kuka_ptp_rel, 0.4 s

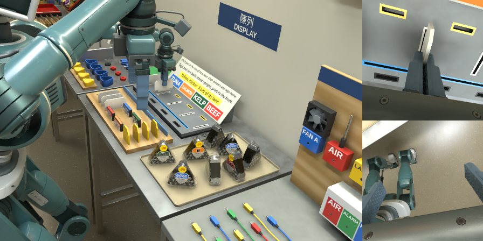R joints 164 59 -125 101 -50 115 -141, 324 -331 412, 0 0 -100, 0 -100 0, 110. L joints 85 52 -89 61 88 -86 24, 555 436 73, 0 1 -100, 27 -96 -1, 3. Torso joints 394. Base. Camera 229 -979 725, 24 83 -50, 97 -25 7

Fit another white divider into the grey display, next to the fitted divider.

R: PTP_REL {A1 0.07, A2 -0.37, A3 0.13, A4 -0.60, A5 0.20, A6 0.31, A7 -0.16}
L: PTP_REL {A1 0.92, A2 -0.10, A3 -2.72, A4 -0.16, A5 1.48, A6 1.46, A7 -0.03}
L: GRIP(0.0)
SET_torso({t1 -3.2})
